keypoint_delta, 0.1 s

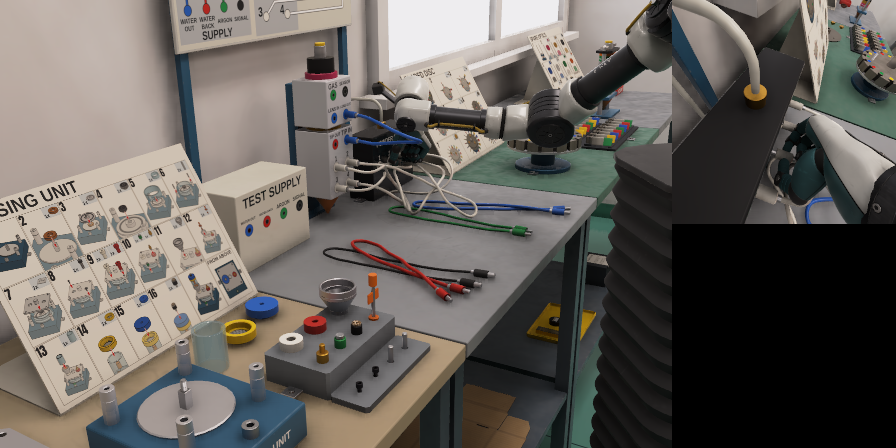R 131 476 1720, -40 91 5, 56 20 81, 1, tips 16 35 105, 18 57 107, 6 45 63, -10 43 56, -22 41 51. Base. Camera 548, -1 34 94, 100 4 0

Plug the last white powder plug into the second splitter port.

R500501502500500501495499494t504522486i505478484m500500500r500499500l501499501 B500500500
